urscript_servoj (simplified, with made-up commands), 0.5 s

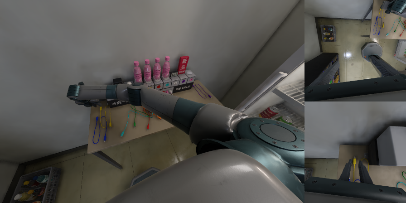R joints 69 -10 -80 54 41 -84 80, 745 126 66, 39 -12 -91, -28 -96 0, 27. L joints -3 122 21 106 -50 100 -154, 406 477 505, -12 -4 -99, 3 -100 3, 128. Torso joints 813. Base. Head -27 50. Camera 125 -30 684, 58 -29 -76, -45 -89 0
right: servoj([1.1972, -0.1782, -1.4025, 0.9374, 0.7242, -1.4590, 1.4030])
right: rq_move(202)
left: servoj([-0.0596, 2.1361, 0.3613, 1.8421, -0.8711, 1.7502, -2.6841])
left: rq_move(0)
set_torso([0.813])
set_base([0.000, 0.000, 0.0000])
set_head([-0.4645, 0.8674])

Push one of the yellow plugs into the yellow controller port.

right: servoj([1.1925, -0.1857, -1.4029, 0.9069, 0.7173, -1.4325, 1.3903])
left: servoj([-0.0595, 2.1351, 0.3609, 1.8413, -0.8712, 1.7506, -2.6848])
set_base([0.000, 0.000, 0.0001])
